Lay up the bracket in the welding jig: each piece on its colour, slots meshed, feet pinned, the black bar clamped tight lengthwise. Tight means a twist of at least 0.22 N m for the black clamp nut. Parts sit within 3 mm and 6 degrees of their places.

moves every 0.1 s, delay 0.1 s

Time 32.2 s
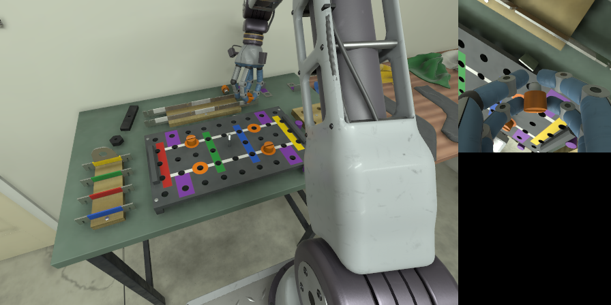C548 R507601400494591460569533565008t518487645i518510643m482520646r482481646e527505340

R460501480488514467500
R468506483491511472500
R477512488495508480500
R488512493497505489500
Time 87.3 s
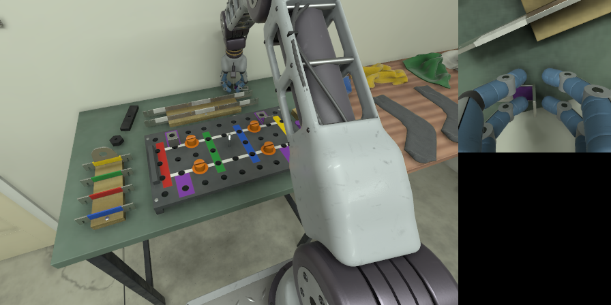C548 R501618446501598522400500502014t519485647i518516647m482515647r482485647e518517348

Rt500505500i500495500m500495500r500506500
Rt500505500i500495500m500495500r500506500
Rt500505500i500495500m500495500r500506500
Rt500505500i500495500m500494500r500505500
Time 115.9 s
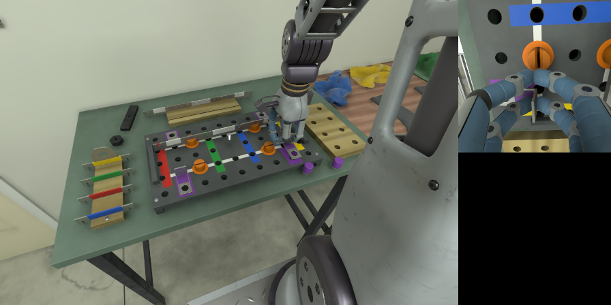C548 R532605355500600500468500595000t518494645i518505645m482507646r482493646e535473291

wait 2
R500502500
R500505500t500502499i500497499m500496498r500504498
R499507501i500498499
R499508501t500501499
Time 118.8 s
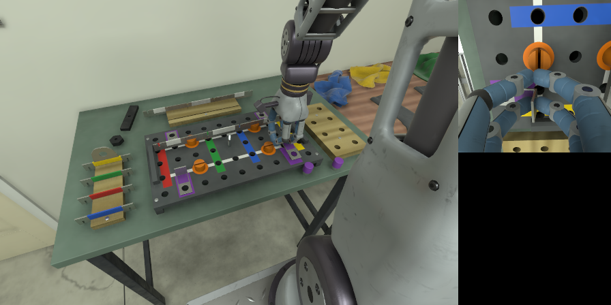C548 R532605355500600500467500594000t518494646i518505645m482507646r482492646e535473291

R500507501500501500500t500502499i500497499m500496498r500505498
R500507501t500501499i500498500m500496499
R500506501t500503499i500496499m500494498r500507497
R500508500t500507497i500491497m500489495r500512495
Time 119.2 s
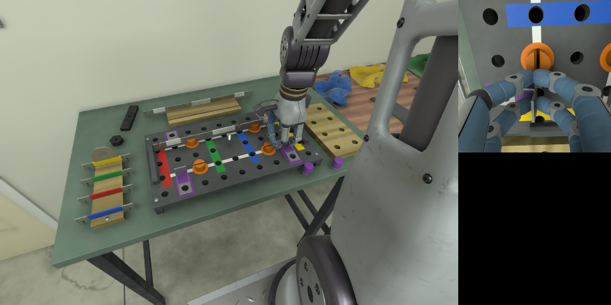C548 R532608355500600500468500595000t518493646i518505645m482508646r482492647e535474293

R500510500i500492497
hold
hold
R500510498
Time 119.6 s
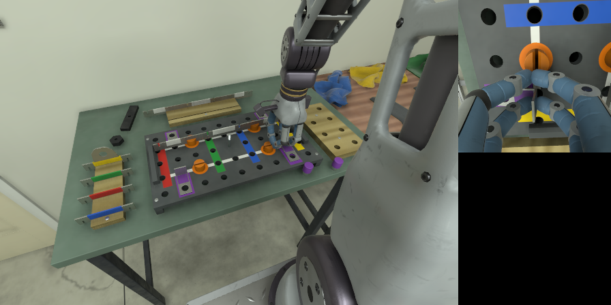C548 R532608356499600500468499595000t518492646i518503644m482507646r482493646e535474294

R501510497500499498500
hold
hold
R500504497
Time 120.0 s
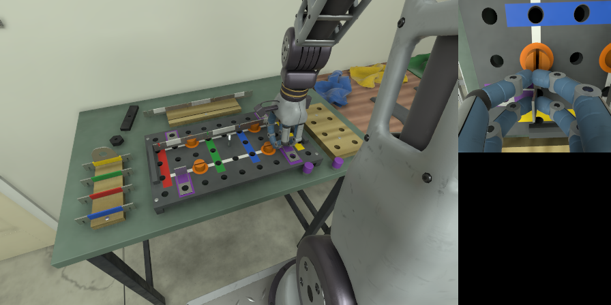C548 R532608355499600501467499594000t518493645i518504644m482507646r482493646e535474294

R500499497
R500494498
R500490499
R500492500
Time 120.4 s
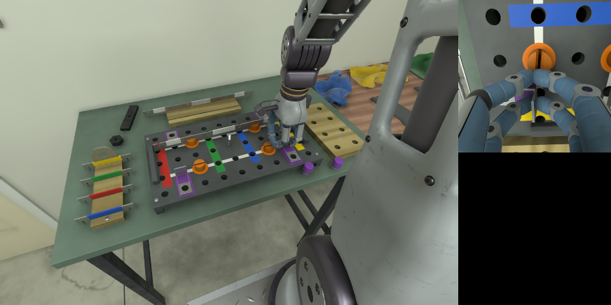C548 R532607354500600500467500594000t518493646i518505645m482507646r482493647e535473292

hold
hold
hold
R505502504
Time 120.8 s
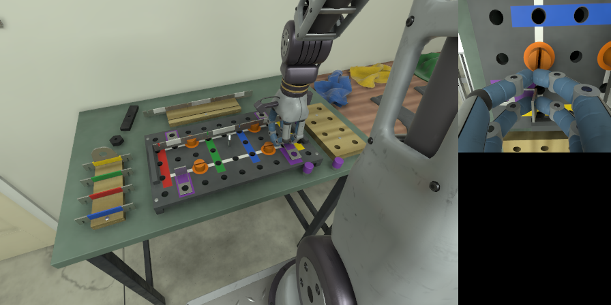C548 R532605354500600500467500594000t518493646i518505645m482507646r482493647e535473290

R510505506
R509509505t500502500i500498500m500496499r500504498
R505510502500501500500
R501510501t500502499i500498499
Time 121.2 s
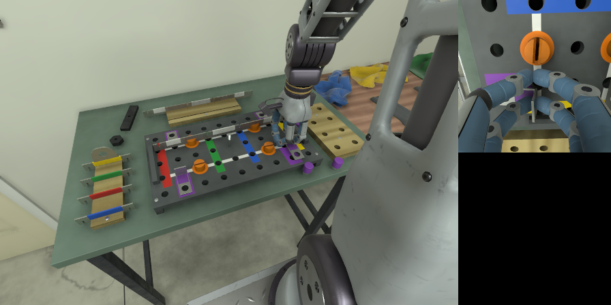C548 R535608356500600500467500594000t518493646i518505646m482508646r482492647e535473293

R500508500
Rm500495498r500505498
R500501500
hold
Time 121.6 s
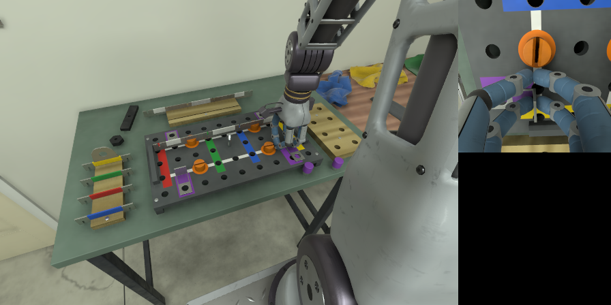C548 R535610356500600500467500595000t518493646i518506645m482508647r482492646e536474296

hold
Ri500498499
R500499500t500499500i500501500m500499499r500502499
Rt500495500i500507501m500504500r500496500
Rt500492500i500509501m500508500r500492500
Ri500509501r500492500
hold
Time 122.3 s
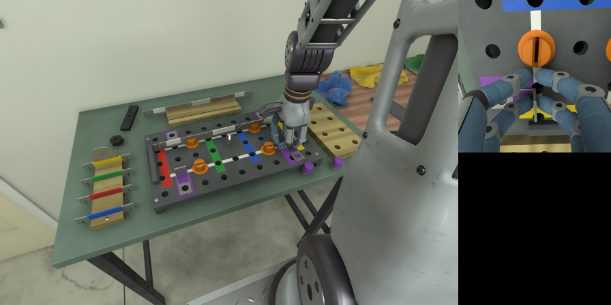C548 R535610356500600500467500595007t518488646i518511646m482511646r482489646e536474296

R501500500r500498500
R508500502
R514500505500499500500
R518500507
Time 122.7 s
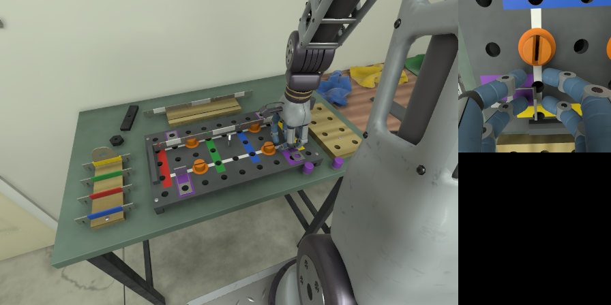C548 R537610357500600500467500595016t518484646i518516647m482516647r482484646e536474296

R517500506
R511501504
hold
R500500500
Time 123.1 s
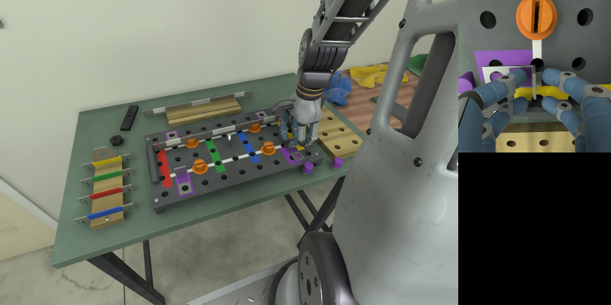C548 R543610359500600500466500594016t518484646i518516647m482516647r482484646e539475298

hold
Rt500501500i500498500m500498500r500501500
Rt500504500i500495500m500495500r500505500
Ri500495500
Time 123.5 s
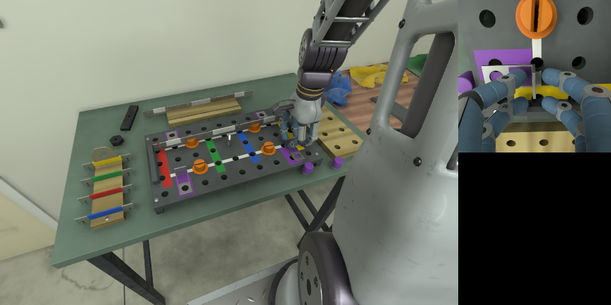C548 R543610359500600500466500594016t518484646i518516647m482516647r482484646e539475298

Rt500504500i500495500m500495500r500505500
Rt500504500i500495500m500495500r500505500
Rt500504500i500495500m500495500r500505500
Rt500504501i500494500m500495500r500505500
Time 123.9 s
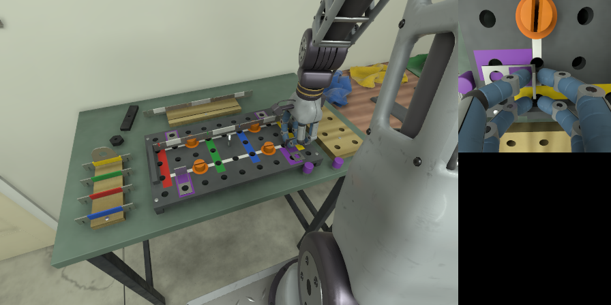C548 R543610359500600500466500594005t518490646i518510647m482510647r482490647e539475298

Rt500504501m500496500r500505500
Rt500502499i500495498m500496498r500504498
Rt500505496i500490494m500491495r500508495
Rt500507495i500487493m500489494r500511494
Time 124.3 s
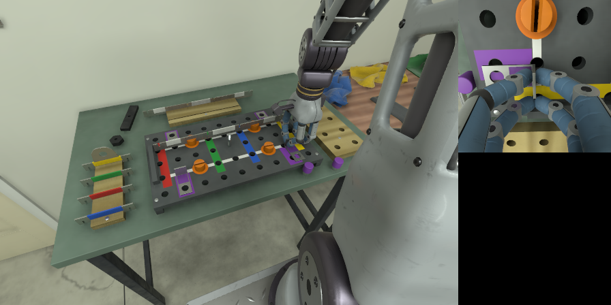C548 R543610359500600500467500594000t518492647i518507647m482506647r482494647e539475298

R497500498i500489495
R494500497t500509496m500489495r500511495
R492500496
R493500497t500508497i500489495
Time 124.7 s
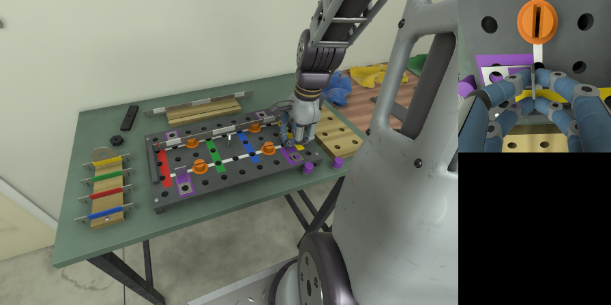C548 R541610358500600500467500594000t518492646i518506646m482505646r482494646e538475297

R495499498
hold
R500500500
hold
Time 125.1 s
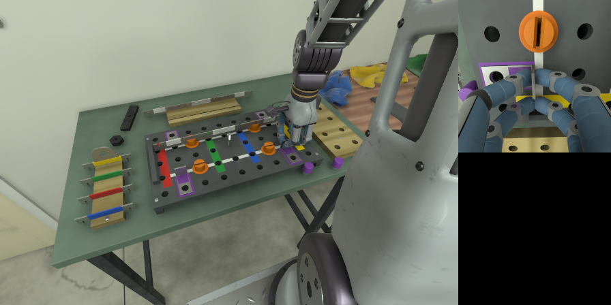C548 R540610357500600500466500594000t518492646i518507646m482505646r482494646e537475297

Rt500506497i500491496m500492496r500508496
R500499500t500502499i500497499m500497499r500503499
Rt500499500i500501500m500501500r500499500
R500499500
Rt500499500i500501500m500501500r500499500
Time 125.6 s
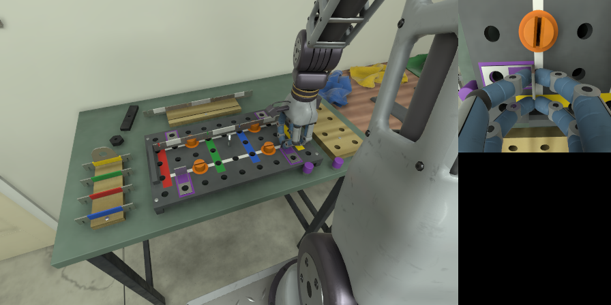C548 R540610357500600500467500594000t518491646i518507647m482506646r482493646e537475297

hold
Rt500497500i500503500m500503500r500497500
Rt500494500i500507500m500507500r500493500
Rm500508500r500493500
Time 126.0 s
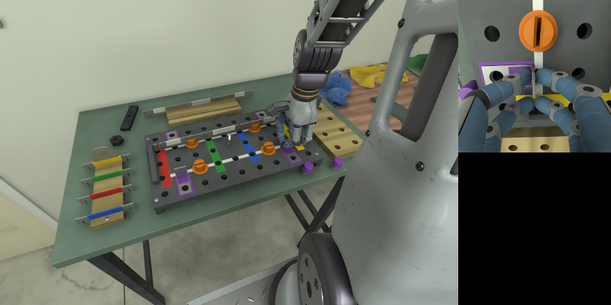C548 R540610357500600500467500594003t518490647i518509647m482508646r482492646e537475297

hold
hold
hold
Rr500499500
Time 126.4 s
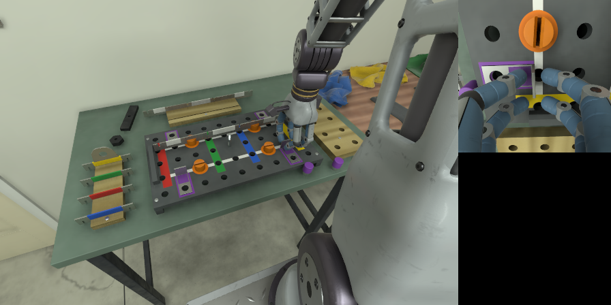C548 R540610357500600500467500594015t518484647i518515647m482516646r482484646e537475296

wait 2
R500489500t500499500i500502499m500501500r500499500
R498479502
R486475511i500501500
R473480523
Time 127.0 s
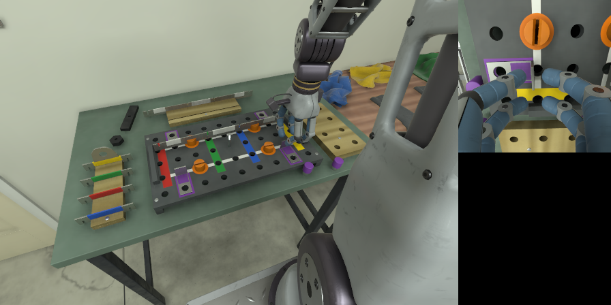C548 R539604358500600501467500594017t518483647i518517646m482516646r482484646e537473293

R462488532
R456496537
R453500539
R453500539
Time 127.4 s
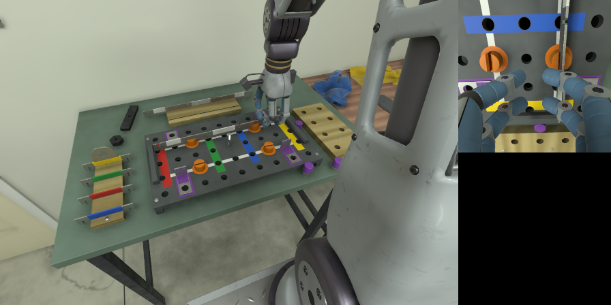C548 R522600372501600500467500594018t518483647i518517647m482517646r482483646e532475299

R453501539500500501500
R454500539
R454500539
R453501539
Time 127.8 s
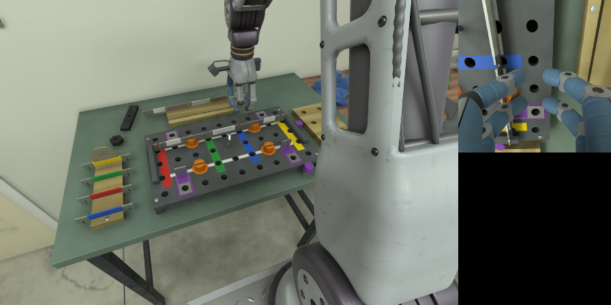C548 R502599389501600500467501594017t518483647i518517647m482517646r482483646e523482312

R453501539
R454501539
R456503537
R459507534
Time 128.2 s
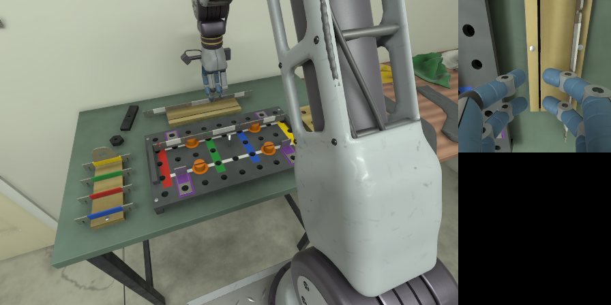C548 R482600406501600500467500594017t518483647i518517647m482517646r482483646e513493325

R470511525
R482514516
R492509507
hold
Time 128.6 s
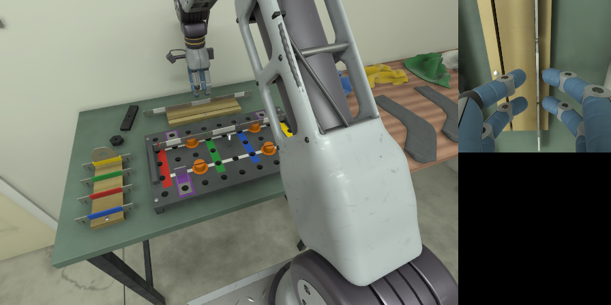C548 R471605415500600500467500594017t518483647i518517647m482517646r482483646e505505334

R500500500
hold
R501502500
R501508500
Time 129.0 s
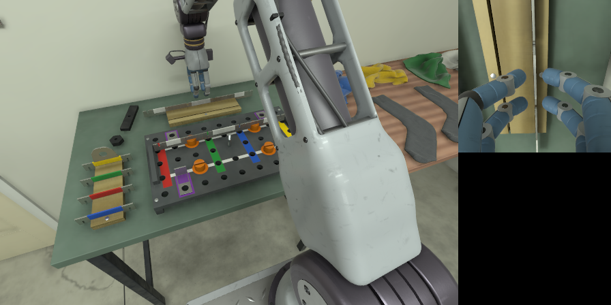C548 R471605415500600500467500594017t518483647i518517647m482517646r482483646e505505335

R500516501499500500500
R500520501
R500519501
R500516500
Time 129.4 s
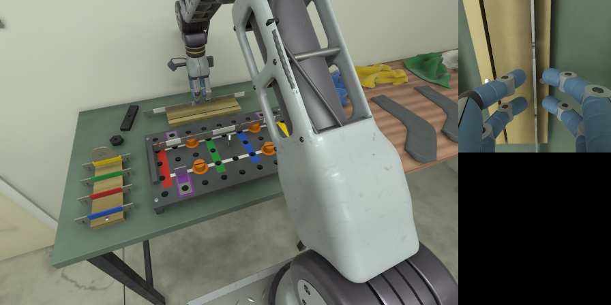C548 R471612415500600499467501594017t518483647i518517647m482517646r482483646e504508337

R500514500
R500507500
hold
Ri500501500
hold
Rt500501500i500499500m500499500
Rt500505500i500496500m500496500r500504500
hold
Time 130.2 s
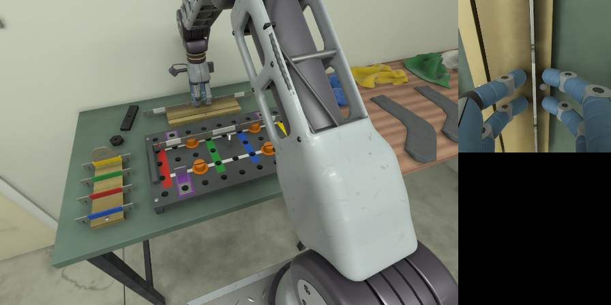C548 R471615416500600499467501594017t518483646i518517646m482516646r482483646e504510339

Rt500505500i500496500m500496500
Rt500505500i500496500m500496500r500504500
Rt500505500i500496500m500496500r500504500
Rt500505500i500496500m500496500r500504500
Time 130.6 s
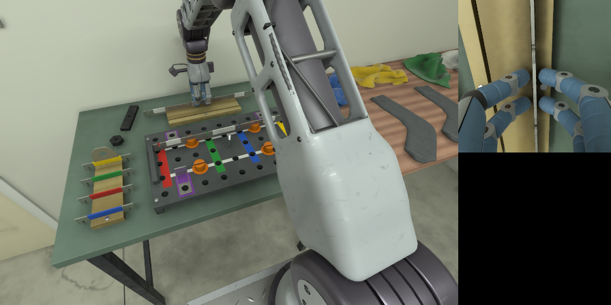C548 R471615415500600499466501594008t518488647i518512646m482512646r482487646e504510339

Rt500505500i500496500m500496500r500504500
Rt500505500i500496500m500496500r500504500
R500504500t500501500i500498500m500498500r500504500
Rt500506497i500492497m500492497r500507497
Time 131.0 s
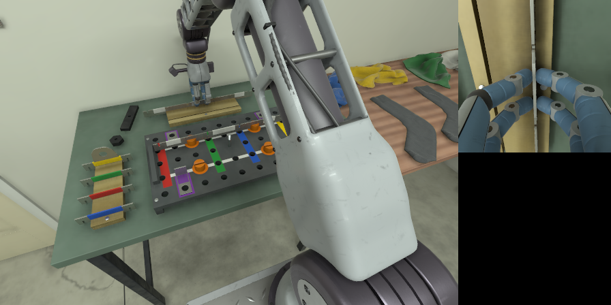C548 R471615415500600499466501594001t518492647i518509647m482509647r482491647e504510339

Rt500518490i500475485m500475486r500524486
Rt500529482i500461472m500462473r500537473
Rt500531479i500459467m500459468r500540468
R500501500t500530480i500459468r500540469
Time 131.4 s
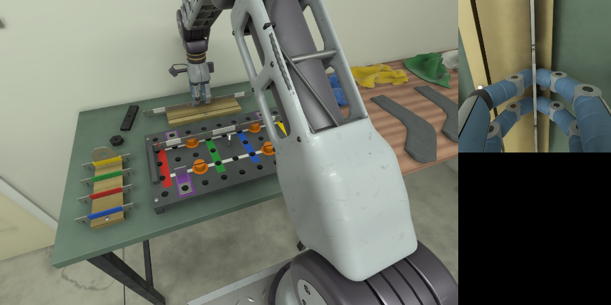C548 R471615415500600499466501594000t518494646i518507646m482506646r482494645e504510339

R500494500r500539470
R500485500
R500472500
R501465498
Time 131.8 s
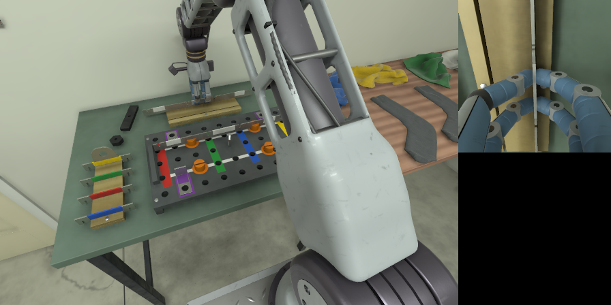C548 R471613415500600499466501594000t518494646i518506645m482506645r482494645e504509338

R505457489
R510454477
R516465461
R522484448
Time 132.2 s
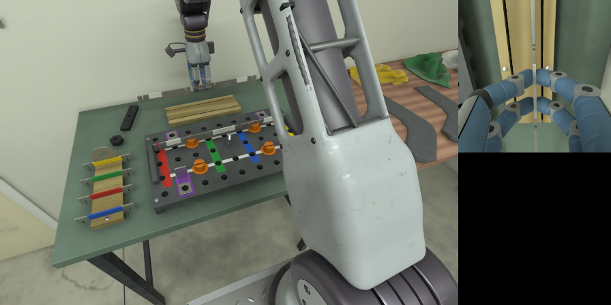C548 R473596411500600500467500594000t518494646i518506646m482506645r482494645e507499330

R525495442500500500500
R525498441
R525499441
R525499441
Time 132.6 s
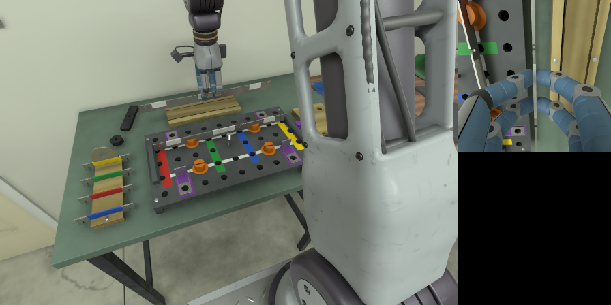C548 R483592387500600500467500594000t518494646i518506646m482506645r482494645e515483311

R525499442
R525500442
R524504444
R522508449
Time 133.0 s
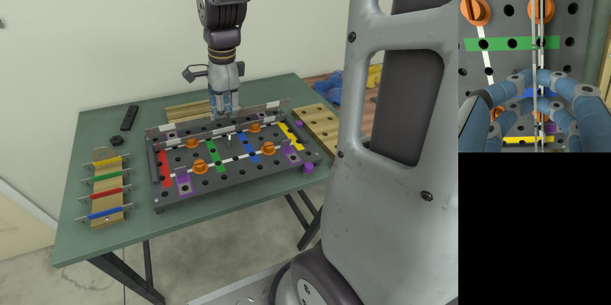C548 R494592362500600500467500594000t518494646i518506646m482506645r482494645e523474291

R516515464
R509518479
R503513492
hold
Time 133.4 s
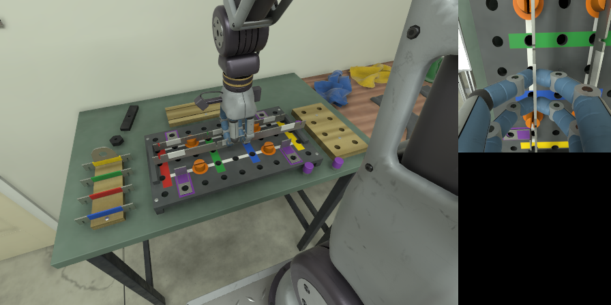C548 R501598346500600500467500594000t518494646i518506646m482506645r482494645e527471282

hold
hold
R500503500
R500506500500499500500
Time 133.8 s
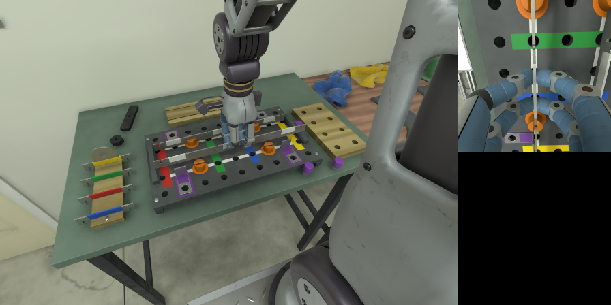C548 R501599345500600500467500594000t518494646i518506646m482506645r482494645e527471282

R500507500
R500506500
R500506500
R500506500
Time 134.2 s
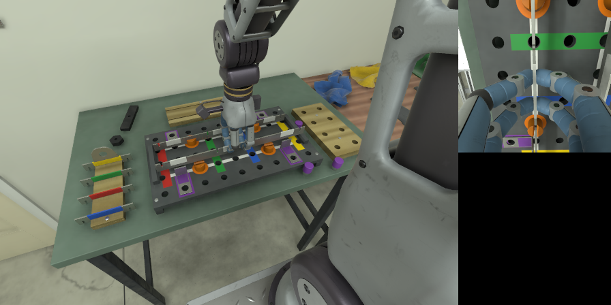C548 R501602345500600500466500594000t518494646i518506646m482506645r482494645e526471284

R500505500
R500504499
R500502500
hold
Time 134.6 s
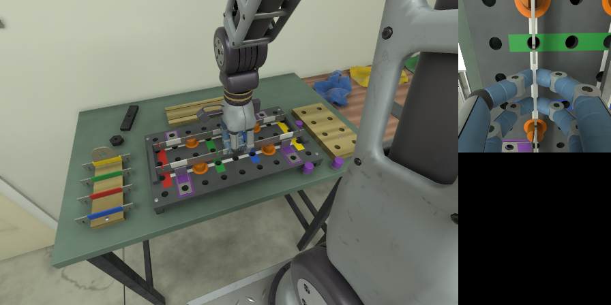C548 R501604345500600500466500594000t518494646i518506646m482506645r482494645e525472286

R500500500
R500501499
R500504499
R500506500
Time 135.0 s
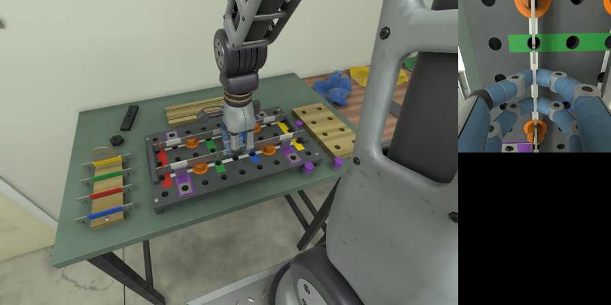C548 R501605345500600500466500594000t518494646i518506646m482506645r482494645e525472287

R500507500
R500506500
R500504500
hold
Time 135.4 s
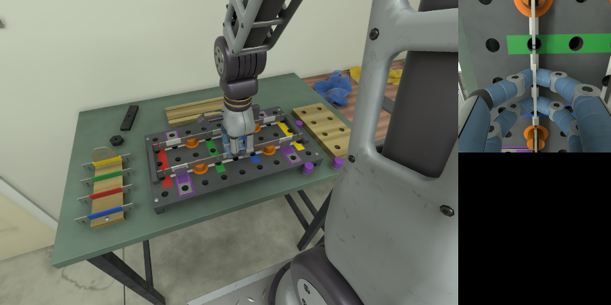C548 R501608345500600500466500594000t518494646i518506646m482506645r482494645e524473289

hold
Rt500522487i500467478m500468478r500531479
R500499500t500508496i500487494m500488494r500512494
Rt500499500i500500501m500500501r500500501
Ri500501500m500501500r500499500
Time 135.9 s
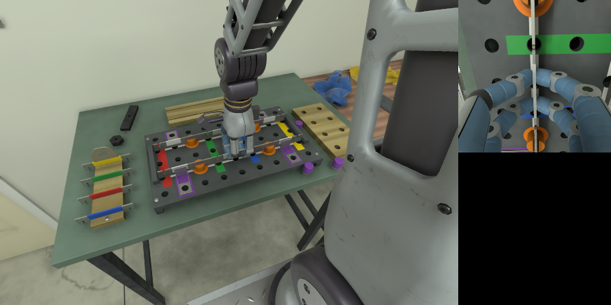C548 R501608345500600500466500594000t518493646i518507646m482507646r482493646e524473289

hold
Rt500500499i500500499m500500499r500500499
Rt500498499i500502499m500502499r500498499
Rt500493500i500507500m500507500r500494500
Rt500493500i500508500m500507500r500493500
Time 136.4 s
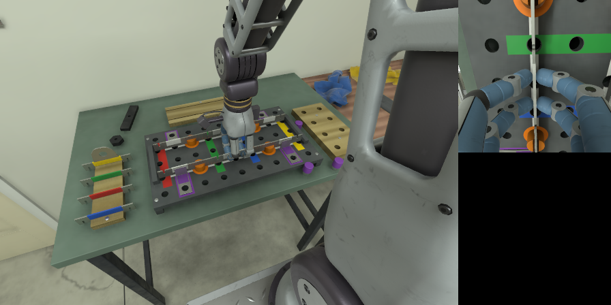C548 R501608345500600500466500594003t518490645i518510646m482510646r482490645e524473289

Rt500495501i500505501m500505501r500495501
R500498500m500503501r500497501
R500489500t500498501i500501501r500498501
R498480500t500499500i500501500
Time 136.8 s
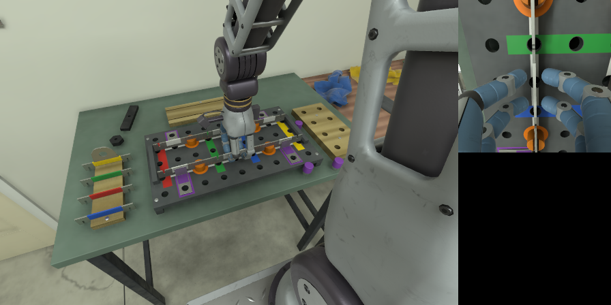C548 R501607345500600500466500594016t518484646i518516647m482516647r482484646e524473289

R483477500m500501500
R466479500
R452486500
R444494500
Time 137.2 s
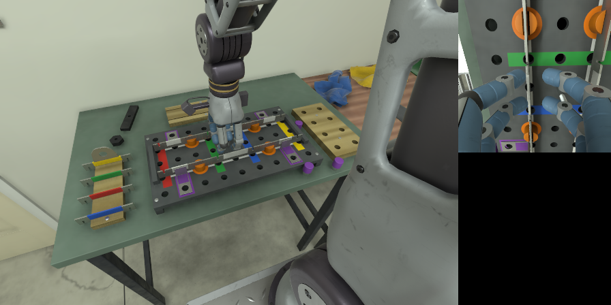C548 R492598345500600500466500594018t518483646i518517647m482517647r482484647e524471284

R440499500
R439499499
R440500499
R440500500
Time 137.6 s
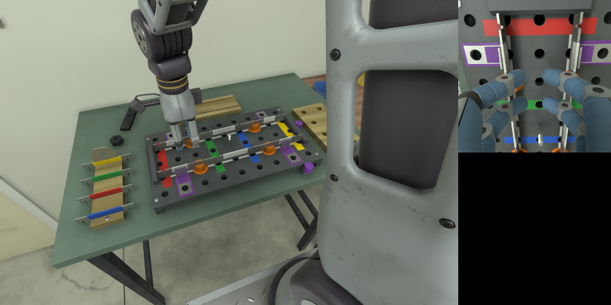C548 R466597345501600500466500594018t518483646i518517647m482517647r482484647e514474288

R440500500
R440499499500501501500
R440499499
R441500500
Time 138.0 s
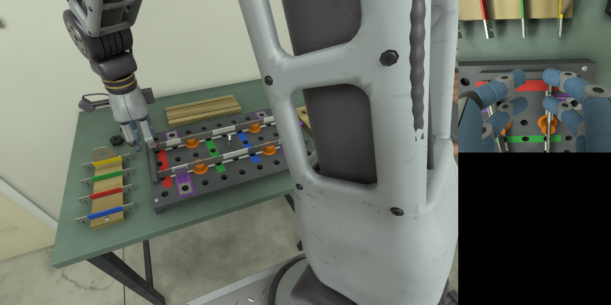C548 R440597345501600500467500594018t518483646i518517647m482517647r482484647e500480293

R443503500
R448506499
R461510499
R476513500
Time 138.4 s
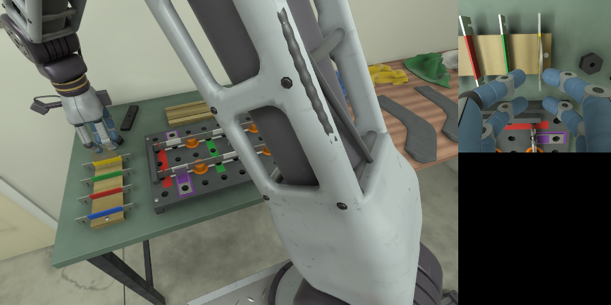C548 R417599344501600500467500594018t518483646i518517647m482517647r482484647e486488297

R489510501
hold
hold
hold
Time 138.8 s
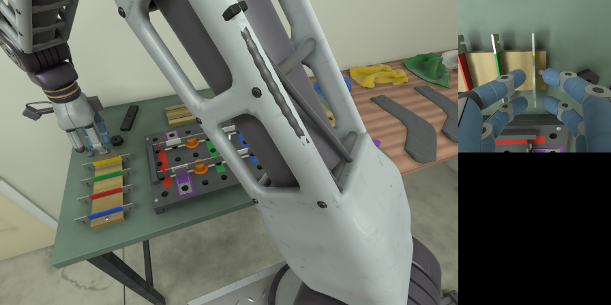C548 R413602344500600500467500594018t518483646i518517647m482517647r482484647e480492299

R501508500
R501517500
R501521500
R501518500
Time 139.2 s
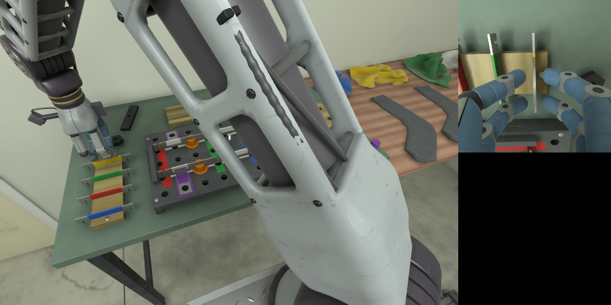C548 R413607344500600500467500594018t518483646i518517647m482517647r482484647e479493299

R501517500
R500514500
R500507500
R500502500
